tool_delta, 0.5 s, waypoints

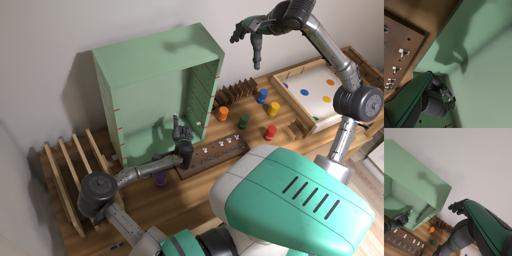R 207 568 673, 0 100 0, -46 0 89, 96, tips 15 -12 123, 21 106 124, 4 106 125, -13 107 122, -28 104 102. L 35 982 726, -19 -18 97, -17 -96 -21, 2, tips 15 -34 124, 16 -58 126, 6 -44 68, -10 -41 61, -22 -40 55. Base. Camera 1126, 8 81 57, 99 -10 0

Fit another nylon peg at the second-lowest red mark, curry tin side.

R500500500 L503510517482471527498t500496499i500504499m500500500r500500500l501500501 B500500500
